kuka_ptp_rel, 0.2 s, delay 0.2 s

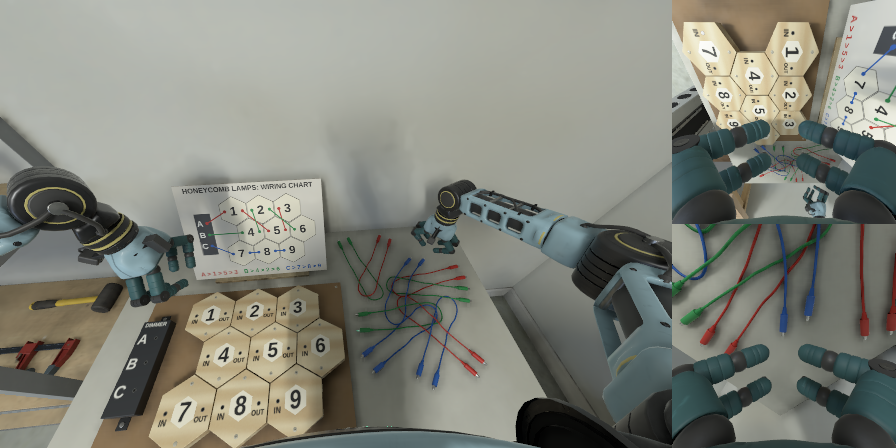R joints 70 51 -89 71 81 -72 -25, 539 -351 78, 2 -1 -100, 68 73 0, 24, tips 19 -20 110, 19 20 109, -19 20 109, -19 -20 109. L joints 128 83 -124 127 -75 82 42, 369 269 273, 0 -23 -97, 100 0 0, 24, tips 19 20 109, 19 -20 109, -19 -20 109, -19 20 109. Torso joints 772. Base. Head -5 48. Camera 132 -8 671, 67 -6 -74, -9 -100 0

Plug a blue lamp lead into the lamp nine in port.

R: PTP_REL {A1 -0.03, A2 0.17, A3 0.05, A4 0.06, A5 0.02, A6 0.06, A7 -0.12}
R: GRIP(24.0)
L: PTP_REL {A1 0.09, A2 0.14, A3 0.06, A4 0.27, A5 -0.04, A6 0.10, A7 0.18}
L: GRIP(23.7)
